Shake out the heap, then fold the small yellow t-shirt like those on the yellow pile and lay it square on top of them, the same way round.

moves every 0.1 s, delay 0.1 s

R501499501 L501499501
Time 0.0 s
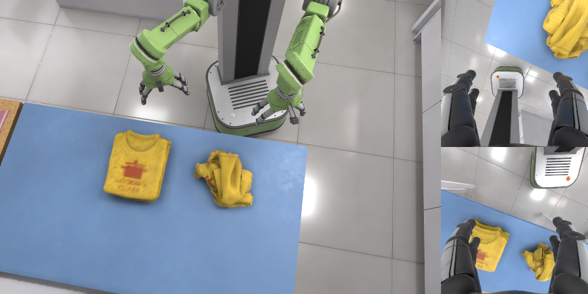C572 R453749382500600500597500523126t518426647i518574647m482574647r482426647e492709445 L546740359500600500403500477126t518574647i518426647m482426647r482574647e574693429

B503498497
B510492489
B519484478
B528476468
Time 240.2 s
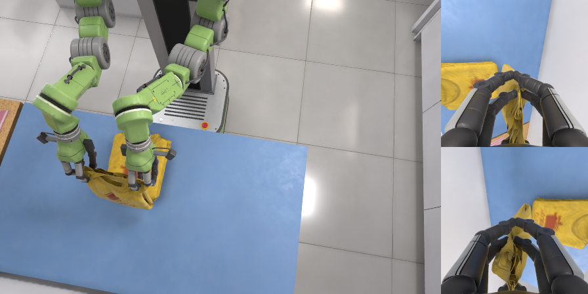C572 R404726308495590458512543590000t518497647i518506648m482503646r482485645e403715398 L448726302495591458487458410000t518502647i518493648m482500645r482519645e476713388

hold
hold
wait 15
R499503503 L499503503
R497508504 L497508504
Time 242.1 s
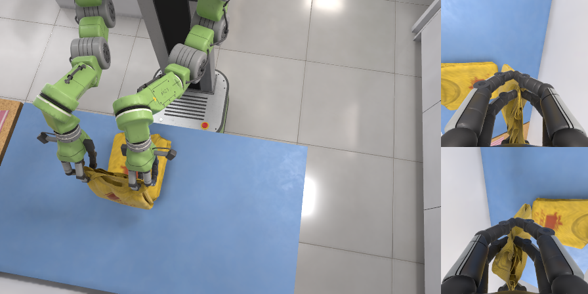C572 R404727309495590458512543590000t518497647i518506648m482503646r482485645e403715398 L448727303495591458487458410000t518502647i518493648m482500645r482519645e476713388

R496510505 L497510505
R497509505 L497509505
R497509504 L497509504
R497510504 L497510504
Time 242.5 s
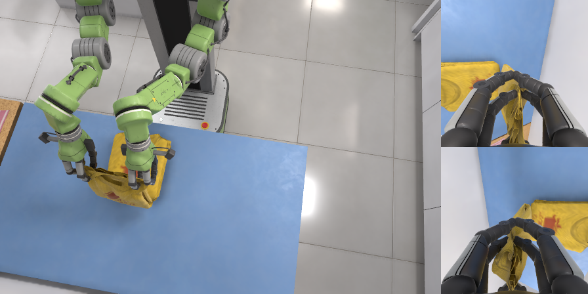C572 R403731310495590458512543590000t518497647i518506648m482503646r482485645e402719400 L447731304495590458487457410000t518502647i518493648m482500645r482519645e476716390

R497510505 L497510504
R497509505 L497509505
R499508509500501501500 L499508510
R501507513 L501507514
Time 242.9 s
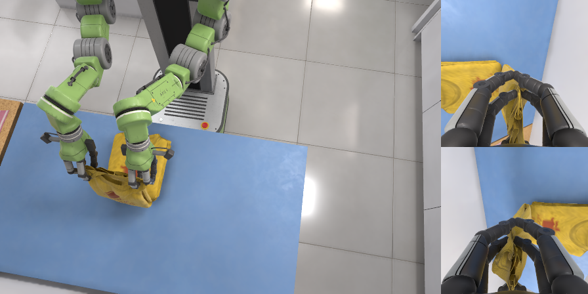C572 R401736312494590458513543590000t518497647i518506648m482503646r482485645e402722403 L446736306495590458487457410000t518502647i518493648m482500645r482519645e476720393

R502506516 L502507516
R502506516 L502506515499500501500
R501507515 L501507515
R501507514499500500500 L501507514
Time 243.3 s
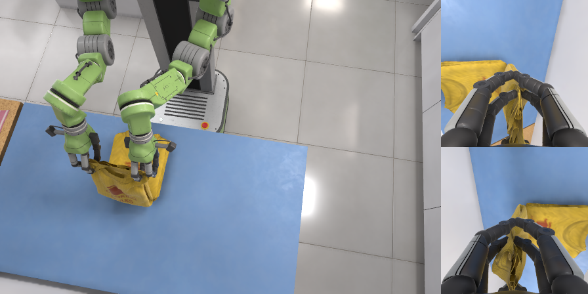C572 R402739319494590457513543589000t518497647i518506648m482503646r482485645e402726409 L446739313494590457488456411000t518502647i518493648m482500645r482519645e478724398

R502507514 L502507514
R502507515 L502507515499500500500
R501508514 L501507514
R501509513499500500500 L501508513
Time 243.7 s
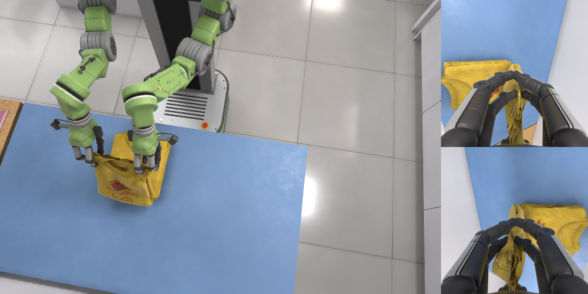C572 R403742325494590457513544589000t518497647i518506648m482503646r482485645e402730415 L447742318494589456488455411000t518502647i518493648m482500645r482519645e480728404

R501509512 L501509512
R500509511 L501510511499500500500
R500509511499500500500 L501510511
R501510512 L501510512499500500500
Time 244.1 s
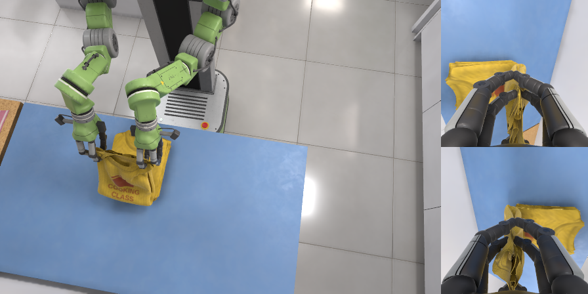C572 R403747329494589455513545588000t518497647i518506648m482503646r482485645e402734421 L447747323494589455488455412000t518502647i518493648m482500645r482519645e482732409

R501509512499500500500 L500509512
R501509512 L501509512499500500500
R501509512499500500500 L501509512
R501509511 L501509511
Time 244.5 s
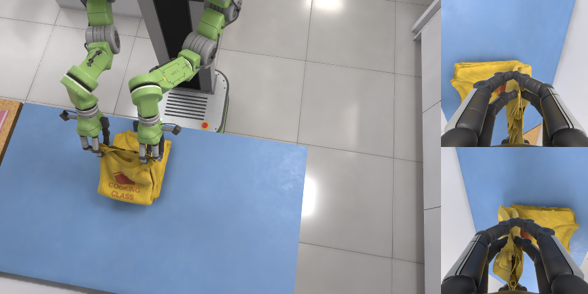C572 R403751334494588454513547588000t518497647i518506648m482503646r482485645e402738427 L448751328494588454488453412000t518502647i518493648m482500645r482519645e484735414

R501510510499500500500 L501510510499500500500
R501511509 L500511509
R501510508499500500500 L500511508499500500500m500528481
R500511508 L500510508
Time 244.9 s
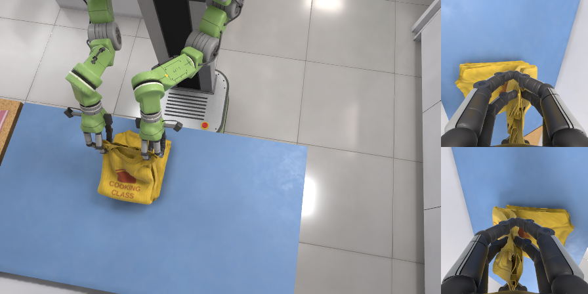C572 R404756338493588453513548587000t518497647i518506648m482503646r482485645e401742432 L448756331494588453488452413000t518502647i518493648m482500645r482519645e486738419

R500511509499500500500 L501511508499500500500
R500511509 L501511508
R500510508499500501500 L500511509499500500500
R500510508 L500510508
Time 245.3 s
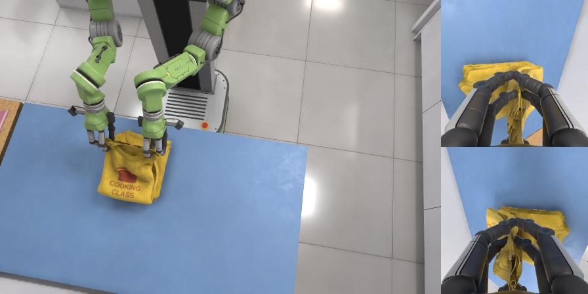C572 R404761341493587452512549586000t518497647i518506648m482503646r482485646e401744437 L448761335494587451488451414000t518502647i518493648m482500645r482519645e488741423

R500511508499500500500 L500511508499500501500
R501511508 L501511508
R501511508499500500500 L501511508
R501511507 L500511507
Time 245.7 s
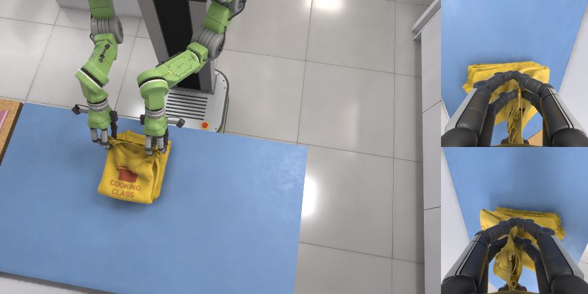C572 R404766344493587451512550586000t518497647i518506648m482503646r482485646e400747443 L448766338493587451489450414000t518502647i518493648m482500645r482519645e490744427

R501511506 L500511506
R500511506 L501511506
R500511506 L501511506
R501511506 L501511506
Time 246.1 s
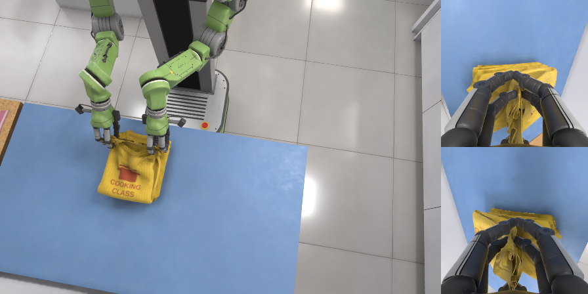C572 R404771346493587451512550586000t518497647i518506648m482503646r482485646e400749447 L448771340493587451489450414000t518502647i518493648m482500645r482519645e492745430

R501506504
L500502502
hold
hold
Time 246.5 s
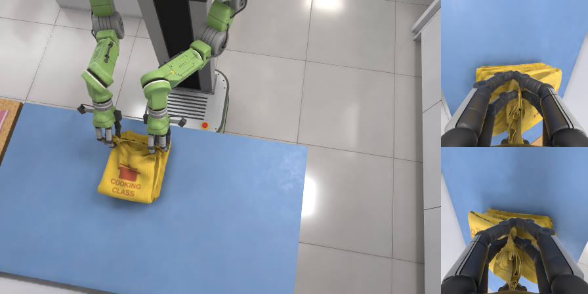C572 R404773347493587450512550586000t518497647i518506648m482503646r482485646e400749448 L448773341493587451489450414000t518502647i518493648m482500645r482519645e493746431

hold
hold
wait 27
R501501502500499500500 L501500503
R501503503 L502502505499499499500
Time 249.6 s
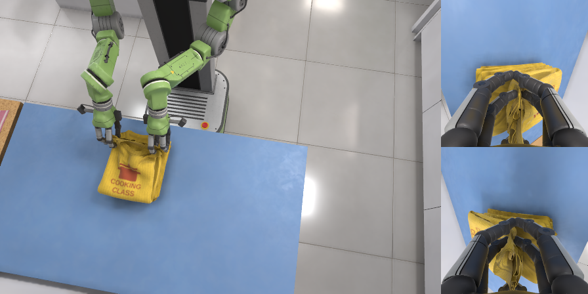C572 R404773347493587450512550586000t518497647i518506648m482503646r482485646e400749448 L448773341493587451489450414000t518502647i518493648m482500645r482519645e493746432

R501503504500498500500 L502503506
R501503504 L502503506500499500500
R501503503500498500500 L502502505500499500500
R502503503 L502502505500499500500
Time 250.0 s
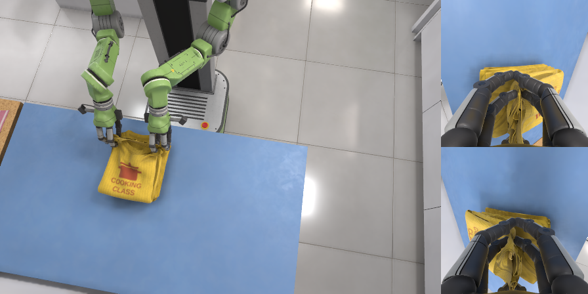C572 R405774348494587451510550586000t518497647i518506648m482503646r482485646e400750450 L449774343494586450490450414000t518502647i518493648m482500644r482519645e494746434

R501502503500499500500 L502503505500499500500
R501502503 L502504504
R501503503 L501503504
R501503503 L501503504500499500500
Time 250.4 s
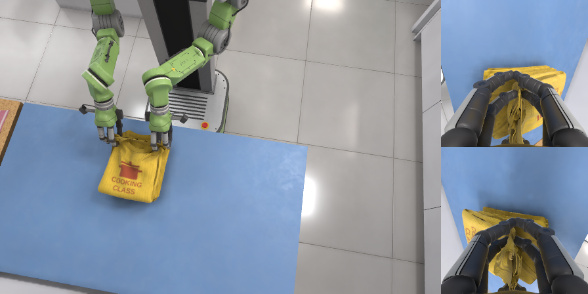C572 R405776349495587451509550586000t518497647i518506648m482503646r482485646e399750451 L450776344495586450490450414000t518502647i518493648m482500644r482519645e495747435

R500503503500499500500 L501503503
R500503503 L501503503
hold
hold
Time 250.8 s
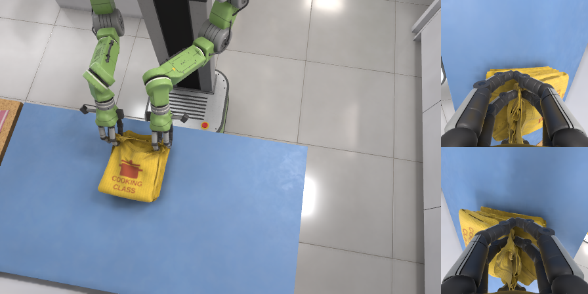C572 R405777350496587451508549587000t518497647i518506648m482503646r482485645e399750452 L450777346495587450491450414000t518502647i518493648m482500644r482519645e496747436

hold
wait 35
R500500502 L500500503
R500500503499499500500 L500500504500499500500
R499500503 L499500504
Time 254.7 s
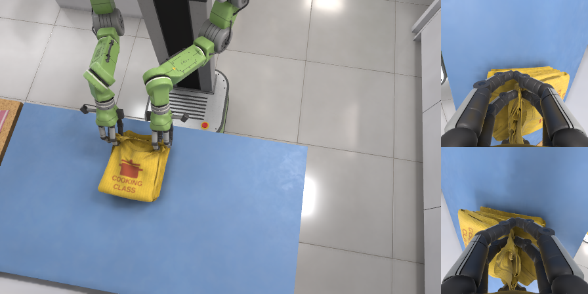C572 R405777350496587450508550586000t518497647i518506648m482503646r482485646e399751453 L450777346496587450492450414000t518502647i518493648m482501644r482519645e496747436

R499499503 L499500504500499500500
R499499503 L499500505
R499500503500499500500 L499499504500499500500
L500499503
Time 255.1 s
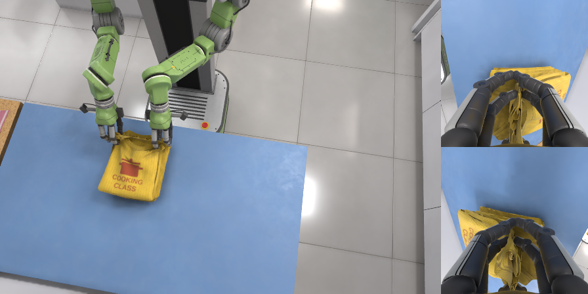C572 R405777351496587450507550586000t518497647i518506648m482503646r482485646e399751454 L450777348496587450493450414000t518502647i518493648m482501645r482519645e497747437

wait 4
Rt500525484r500531483 L500500501t500475485m500527481
Rt500515490i500473483m500479486r500523489 Lt500485490i500526483m500517488r500477490
R500499503t500494497i500498494m500503496r500504497 L500500502t500507498i500502495m500493499r500494498
R501499504501500500500t500479500i500519498m500523500r500489501 L500500504t500522500i500481498m500474502r500507501
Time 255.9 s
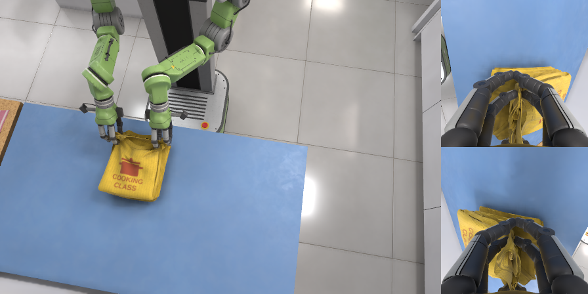C572 R405778351496587450507550586000t518496647i518506648m482504646r482485646e399751454 L449777348496587450493450414000t518503647i518493648m482500644r482519645e497747437

R501499505i500523499m500526501r500485501 L501500505501500500500t500519500i500477500m500471502r500511502
R501499505501501500500t500481501m500526501r500482502 L501500505t500519501m500473502r500514503
R501499505502501500500m500511501r500491501 L501500505502501500500m500487501r500507501
R501501505m500508501r500498501 L501501505m500491501r500502500
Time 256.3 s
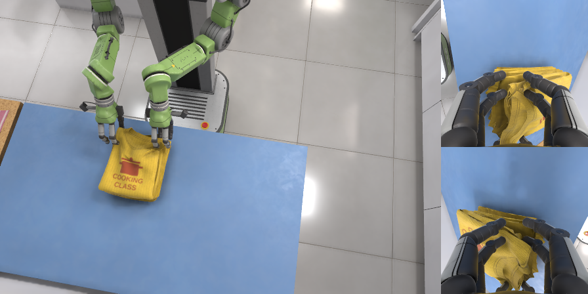C572 R405777353496587451507549587036t518474647i518526646m482527645r482471646e399750455 L450777350496587451493451413036t518526647i518473647m482475646r482529647e497747438

R500501505r500501500 L501501504m500493501
R500501505501500500500 L500501504501500500500m500493501
R500501505502500500500 L500501505502500500500m500493501
R501500505 L501501505m500493501
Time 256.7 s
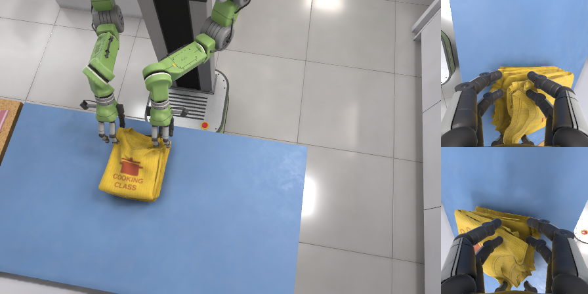C572 R405777355496588453507547588041t518471646i518528646m482528646r482471647e399750456 L450777351496588453493453412042t518529647i518471647m482472646r482529647e498746438

R501500505501500500500m500505501 L501501504501500499500
R501500504501500500500m500505502 L500500504501500500500m500499501
R501500504502501500500 L500499505502501500500m500503500
R501500505 L501500505m500504500
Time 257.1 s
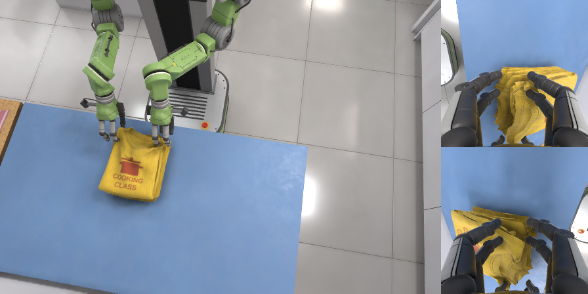C572 R405777357496589455508545589042t518471646i518528646m482528646r482471647e399749456 L450778353496589455493455411042t518529647i518471647m482467647r482529647e498746439

R500501504m500506501 L501500503m500503500
R500500502m500499499 Lm500502500
Rm500497499 L500499501
R500499501m500496499
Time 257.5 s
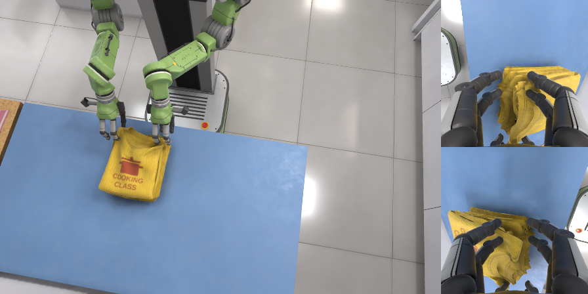C572 R405778358496590456508544589042t518471646i518528646m482531647r482471647e399749457 L450778354496590456492456411042t518529647i518471647m482470647r482529647e498746439

hold
hold
R501496501502500500500 L500496501502500500500
R501492501504500499500 L500492501504501501500
R501491500505500498500 L500490500505502501500
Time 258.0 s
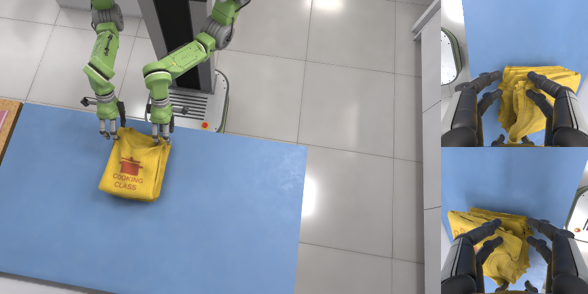C572 R406776358497591459509542591042t518471646i518528646m482529646r482471647e399748455 L450776354495591458491458410042t518529647i518471647m482471647r482529647e497745438

R500491500505501499500 L500491500505502500500
R501491501504501499500 L500491501505501500500
R501490501504500498500 L500491501505501501500
R500490501505500498500 L500490501505501501500
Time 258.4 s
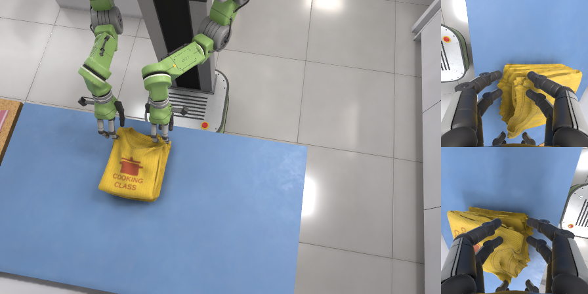C572 R406772358499594465510535593042t518471646i518528646m482529646r482471647e399745450 L450773354494594466490465407042t518529647i518471647m482471647r482529647e495742434

R501491501505501499500 L500491501505501501500
R505494502504501499500 L498494501505502501500
R508497503504500498500 L496496502504502501500
R509499503505500498500 L496498503504501500500
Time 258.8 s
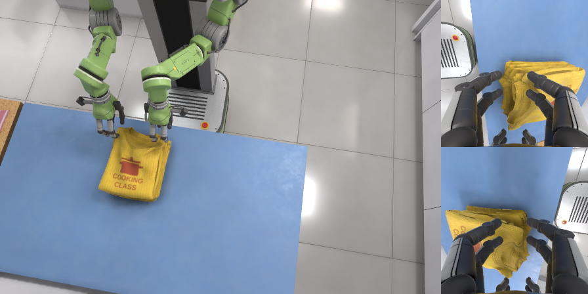C572 R408770359500596471512528595042t518471646i518528646m482529646r482471647e400742446 L449770355492596472488472405042t518529647i518471647m482471647r482529647e493739431

R509499503505500498500 L496499503505501501500
R509498503504500498500 L495499503505501501500
R508498504504501498500 L495498502504501501500
R505499503
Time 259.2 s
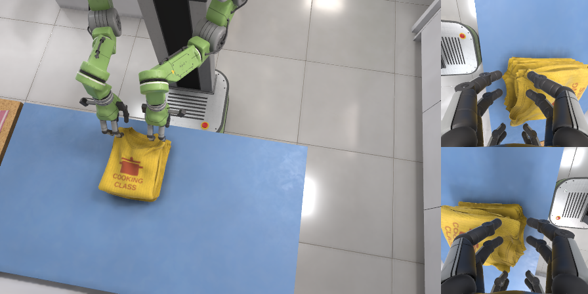C572 R411770360503598478513521597042t518471646i518528646m482529646r482471647e400739444 L447770356490597479487478403042t518529647i518471647m482471647r482529647e491737429

L500499501501500500500
hold
hold
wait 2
L500500501
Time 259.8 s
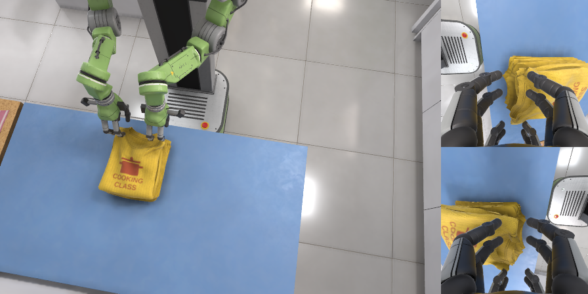C572 R412770360503598479514521597042t518471646i518528646m482529646r482471647e400739444 L447770356490598480487479403042t518529647i518471647m482471647r482529647e491737428

L500501501
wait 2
L500499501
hold
R501502501 L500502501
R502506502 L500505500
